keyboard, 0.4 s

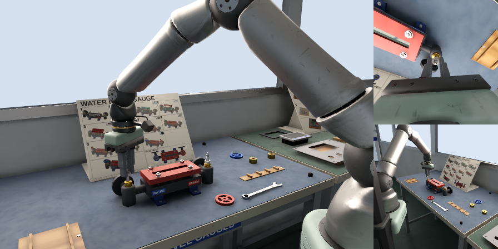R -171 311 710, 0 100 0, -48 0 -88, 18. Camera 1262, 0 24 97, 100 0 0

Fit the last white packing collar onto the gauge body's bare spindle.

> a1 f17 x8
